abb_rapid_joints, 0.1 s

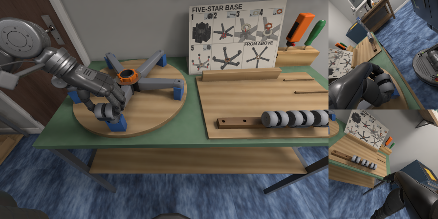R joints 126 88 -61 127 -79 104 -140, 326 -361 255, 1 0 -100, 100 0 1, 96, tips 15 -12 123, 21 106 124, 4 106 125, -13 107 122, -28 104 102. L joints 103 89 -69 123 122 -81 -32, 341 306 137, -3 5 -100, -34 94 5, 45, tips 15 -18 124, 21 -77 125, 4 -78 125, -12 -78 122, -27 -73 110. Torso joints 175. Base. Head 22 39. Camera 157 32 434, 60 29 -74, 37 -93 -6
T_ROB_R: MoveAbsJ [126.1,88.3,-61.3,127.5,-79.5,104.0,-139.5], vmax, fine, tool0;
T_ROB_R: g_MoveTo 96.0;
T_ROB_R: Set_thumb [15.0,-12.0,123.1];
T_ROB_R: Set_index [21.1,105.7,124.2];
T_ROB_R: Set_middle [4.0,106.3,125.3];
T_ROB_R: Set_ring [-12.5,106.7,121.6];
T_ROB_R: Set_little [-28.1,104.4,102.2];
T_ROB_L: MoveAbsJ [102.7,89.1,-69.4,122.7,122.0,-80.9,-32.1], vmax, fine, tool0;
T_ROB_L: g_MoveTo 44.9;
T_ROB_L: Set_thumb [15.1,-17.5,124.4];
T_ROB_L: Set_index [21.4,-77.1,125.3];
T_ROB_L: Set_middle [4.4,-77.7,125.5];
T_ROB_L: Set_ring [-12.4,-77.6,121.7];
T_ROB_L: Set_little [-27.3,-73.2,109.6];
Set_torso [174.9];
Set_base [0.0,0.0,0.0];
Set_head [21.8,38.7];

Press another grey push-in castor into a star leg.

T_ROB_R: MoveAbsJ [126.1,88.1,-61.3,127.4,-79.5,104.1,-139.5], vmax, fine, tool0;
T_ROB_L: MoveAbsJ [101.3,89.8,-70.4,123.4,121.1,-79.3,-33.2], vmax, fine, tool0;
T_ROB_L: g_MoveTo 30.0;
T_ROB_L: Set_thumb [16.3,-56.6,111.4];
T_ROB_L: Set_index [20.2,-54.7,119.4];
T_ROB_L: Set_middle [4.2,-64.1,121.5];
T_ROB_L: Set_ring [-12.0,-72.8,120.9];
T_ROB_L: Set_little [-27.2,-73.0,109.6];
